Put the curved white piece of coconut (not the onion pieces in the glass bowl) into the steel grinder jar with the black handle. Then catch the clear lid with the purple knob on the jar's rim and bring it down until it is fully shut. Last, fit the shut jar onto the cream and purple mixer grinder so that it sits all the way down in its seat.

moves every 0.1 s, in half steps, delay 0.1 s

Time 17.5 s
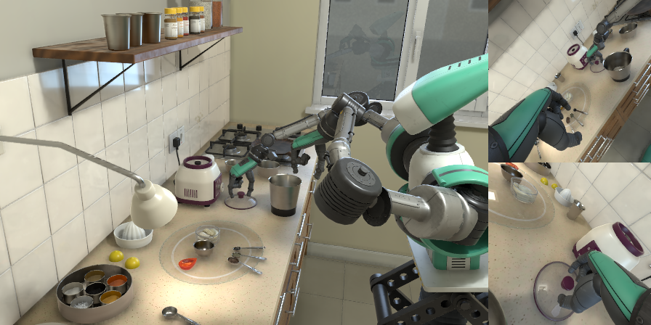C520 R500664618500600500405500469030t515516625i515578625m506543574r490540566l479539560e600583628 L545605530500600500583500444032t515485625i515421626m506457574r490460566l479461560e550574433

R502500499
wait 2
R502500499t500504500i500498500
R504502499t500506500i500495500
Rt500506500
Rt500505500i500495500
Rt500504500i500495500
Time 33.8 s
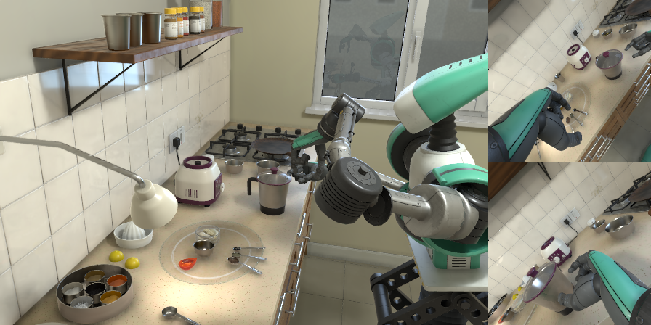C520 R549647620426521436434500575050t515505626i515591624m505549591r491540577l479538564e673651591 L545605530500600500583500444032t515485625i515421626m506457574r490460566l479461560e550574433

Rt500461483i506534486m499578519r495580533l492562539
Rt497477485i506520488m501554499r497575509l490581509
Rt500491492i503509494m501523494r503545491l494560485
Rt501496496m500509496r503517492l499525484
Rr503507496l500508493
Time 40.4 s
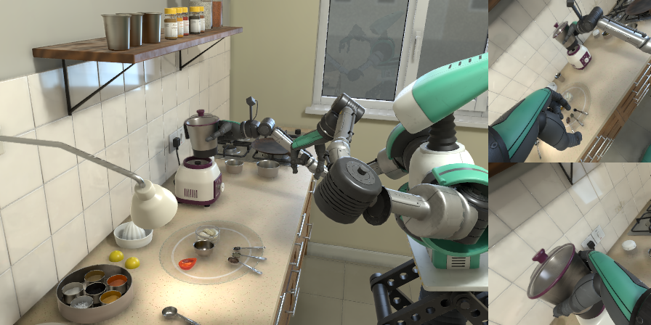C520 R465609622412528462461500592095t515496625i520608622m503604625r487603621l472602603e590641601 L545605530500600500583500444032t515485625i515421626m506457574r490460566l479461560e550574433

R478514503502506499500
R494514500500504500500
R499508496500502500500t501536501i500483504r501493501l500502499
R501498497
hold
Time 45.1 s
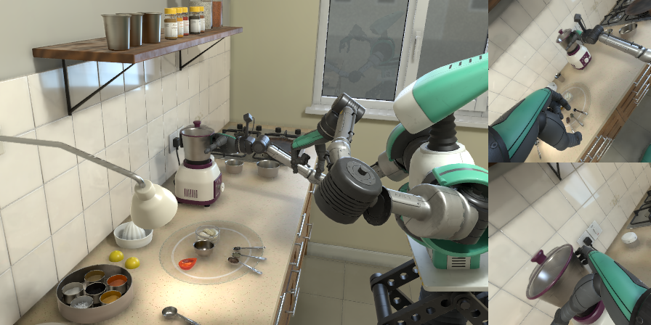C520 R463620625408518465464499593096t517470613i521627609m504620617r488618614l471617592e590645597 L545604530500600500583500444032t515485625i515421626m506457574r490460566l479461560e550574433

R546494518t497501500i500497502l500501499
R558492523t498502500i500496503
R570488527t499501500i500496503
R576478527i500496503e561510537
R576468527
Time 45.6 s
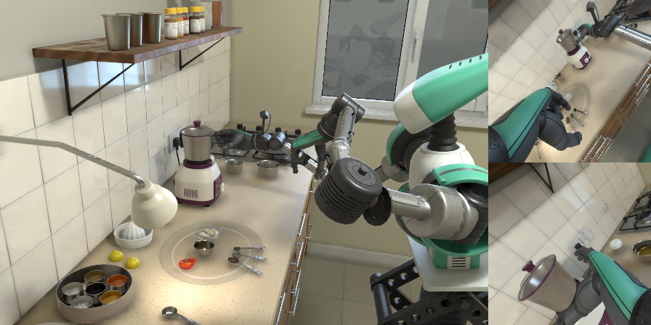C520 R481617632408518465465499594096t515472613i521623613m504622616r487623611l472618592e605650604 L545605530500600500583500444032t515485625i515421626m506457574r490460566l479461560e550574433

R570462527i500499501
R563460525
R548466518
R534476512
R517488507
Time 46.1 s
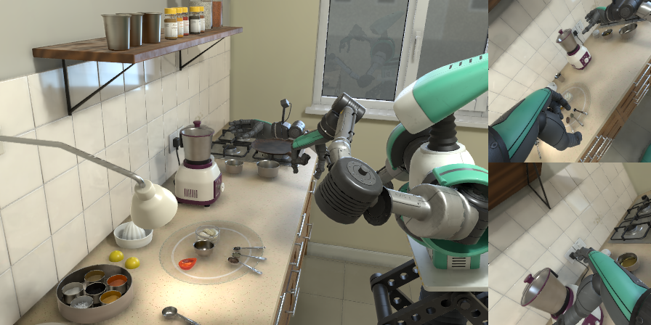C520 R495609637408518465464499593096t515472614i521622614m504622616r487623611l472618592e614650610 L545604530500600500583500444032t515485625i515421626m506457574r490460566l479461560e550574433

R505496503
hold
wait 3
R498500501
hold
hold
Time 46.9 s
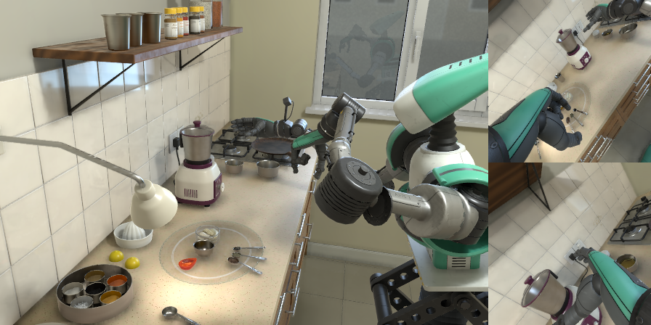C520 R496608638408518465464499593096t515472613i521622614m504622616r487623611l472618592e615649611 L545604530500600500583500444032t515485625i515421626m506457574r490460566l479461560e550574433

hold
hold
hold
hold
hold
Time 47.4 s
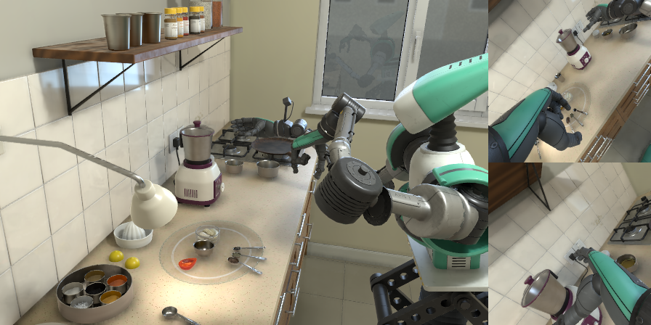C520 R496608638408518465464499593096t515472613i521622614m504622616r487623611l472618592e615649611 L545604530500600500583500444032t515485625i515421626m506457574r490460566l479461560e550574433

hold
hold
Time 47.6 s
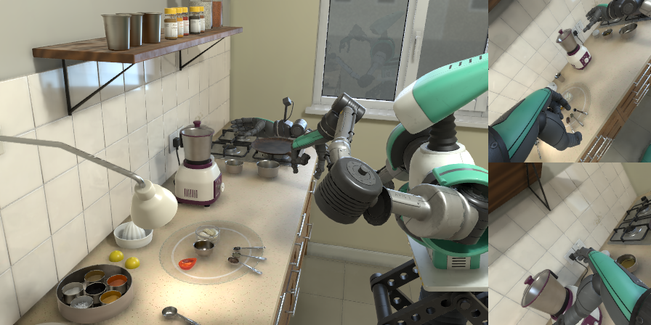C520 R496608638408518465464499593096t515472613i521622614m504622616r487623611l472618592e615649611 L545604530500600500583500444032t515485625i515421626m506457574r490460566l479461560e550574433

hold
hold
hold
hold
hold
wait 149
done
